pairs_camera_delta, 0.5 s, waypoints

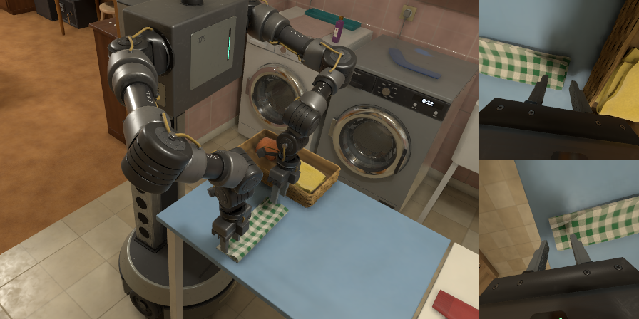R -25 229 1082, -6 75 66, 61 -50 62, 42. L 123 114 1242, -14 81 57, 60 -39 70, 42. Base. Camera 903, 9 -78 -62

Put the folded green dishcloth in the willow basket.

R: position x=-3 y=+31 z=+19 rotation rx=+0.0 ry=-1.3 rz=-1.2 | L: position x=-4 y=+26 z=+27 rotation rx=+0.4 ry=-1.4 rz=-1.2
